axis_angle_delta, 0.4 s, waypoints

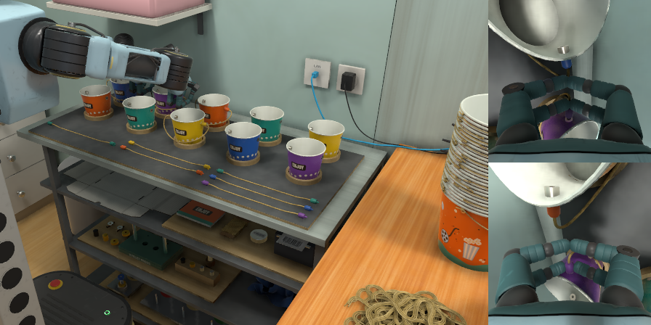R 656 -85 70, 50 9 -86, -86 8 -50, 0, tips 19 -6 108, 19 7 108, -19 12 109, -19 -13 109. L 662 91 78, 53 9 -84, 85 -10 52, 0, tips 19 3 110, 19 -7 111, -19 -7 110, -19 7 110. Base. Camera -575 -1047 707, 75 44 -50, 51 -86 1

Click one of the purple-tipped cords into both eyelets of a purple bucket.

right position: 0.0 0.0 0.0; thumb: 0.0 0.0 -0.1; index: 0.0 -0.1 0.0; middle: 0.0 -0.4 -0.2; ring: 0.0 0.3 -0.2
left position: 0.0 -0.3 0.0; thumb: 0.0 -0.4 -0.3; index: 0.0 0.8 -0.5; middle: 0.0 0.5 -0.4; ring: 0.0 -0.5 -0.3
base: 0.0 0.0 0.0
